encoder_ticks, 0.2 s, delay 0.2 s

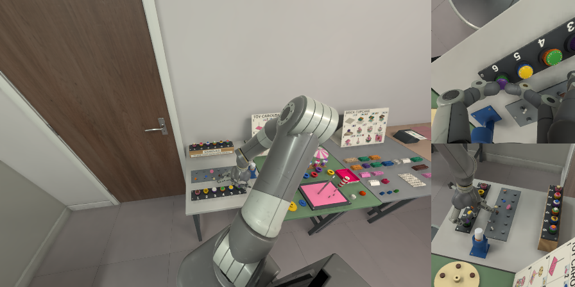R joints 75 34 36 128 -50 35 -49, 359 -285 35, 0 -1 -100, 84 54 0, 7, tips 0 -18 156, 30 123 158, 0 13 158, -30 119 162. Torso joints 749. Camera 10 112 826, 64 -41 -66, -54 -84 0
2904,2433,2453,3503,1477,2442,1492,7,0,-18,156,30,123,158,0,13,158,-30,119,162,749

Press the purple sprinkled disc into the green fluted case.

2875,2462,2421,3496,1454,2421,1521,8,0,-18,157,30,117,163,0,13,160,-30,120,161,747
